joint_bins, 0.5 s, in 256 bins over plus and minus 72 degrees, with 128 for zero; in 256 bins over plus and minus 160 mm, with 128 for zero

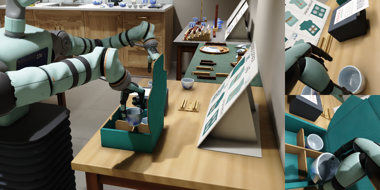R joints 94 66 -69 112 103 -64 37, 526 -87 124, 0 0 -100, 62 78 0, 35, tips 12 6 105, 12 70 105, 5 38 53. L joints 19 72 15 104 123 -96 1, 473 407 91, 0 0 -100, -71 71 0, 49, tips 13 3 105, 13 -81 105, 5 -36 62. Torso joints 163. Base. Camera 781 -904 521, -25 89 -37, 96 26 -1

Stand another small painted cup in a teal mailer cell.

130 120 126 122 125 126 134 63 128 128 128 128 128 128 128 128 128 128 128 128 128 128 128 128 157 128 128 128 128 128 128 128 128 128 128 128 128 128
